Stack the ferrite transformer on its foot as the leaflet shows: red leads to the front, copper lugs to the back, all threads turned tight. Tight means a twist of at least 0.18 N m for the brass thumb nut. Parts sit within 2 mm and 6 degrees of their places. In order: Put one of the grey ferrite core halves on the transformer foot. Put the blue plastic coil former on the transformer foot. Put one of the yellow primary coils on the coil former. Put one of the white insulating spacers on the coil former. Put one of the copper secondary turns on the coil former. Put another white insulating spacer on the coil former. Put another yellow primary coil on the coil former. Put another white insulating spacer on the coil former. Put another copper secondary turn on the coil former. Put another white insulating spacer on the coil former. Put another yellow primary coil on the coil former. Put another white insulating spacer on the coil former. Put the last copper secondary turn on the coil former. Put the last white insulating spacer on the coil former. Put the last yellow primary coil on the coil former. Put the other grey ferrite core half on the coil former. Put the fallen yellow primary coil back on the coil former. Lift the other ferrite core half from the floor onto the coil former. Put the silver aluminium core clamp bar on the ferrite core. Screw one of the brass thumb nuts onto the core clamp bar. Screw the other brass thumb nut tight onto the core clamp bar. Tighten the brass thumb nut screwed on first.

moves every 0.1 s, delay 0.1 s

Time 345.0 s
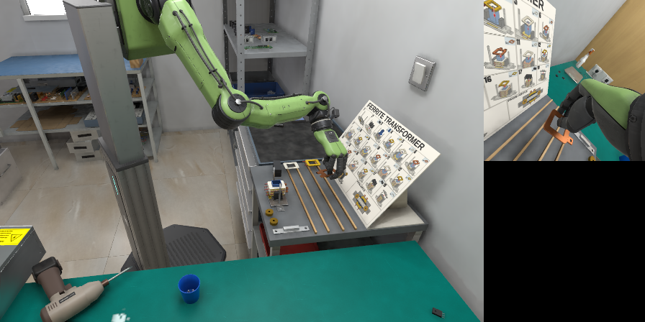C533 R564633440498599488538489408004t515537624i523557625m506556626r490537562e487580440

R499482501e499479501
R499488500e499484501
hold
hold
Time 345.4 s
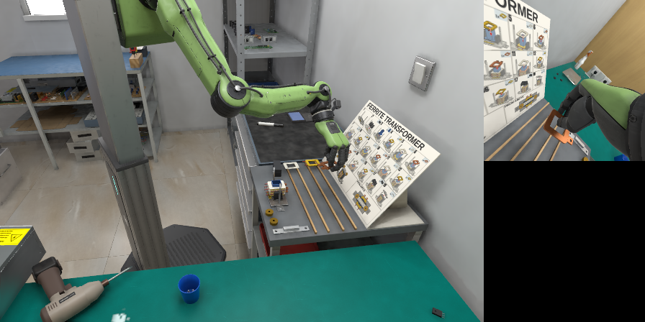C533 R564627440498599489538490408004t515537624i523557625m506556626r490537562e487571440

hold
hold
hold
B500500502
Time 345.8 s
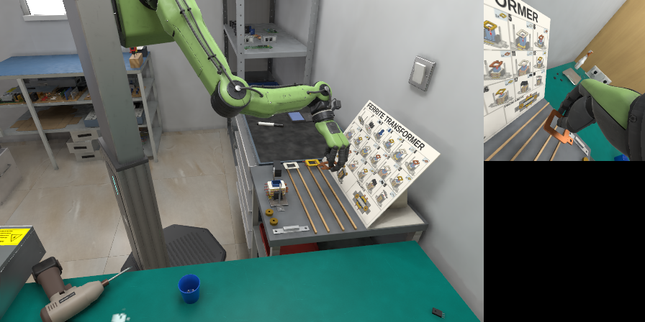C533 R564627440498599489538490408004t515537624i523557625m506556626r490537562e487571440

B500500512
B500500529
R501499502 B500500546
R501499503 B500500557
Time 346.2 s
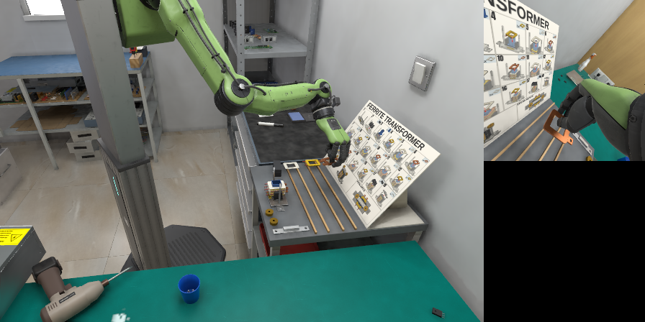C533 R569627452499599489545490411004t515537624i523557625m506556626r490537562e491571447

R500499503 B500500559
B500500553
B500500539
B500500521
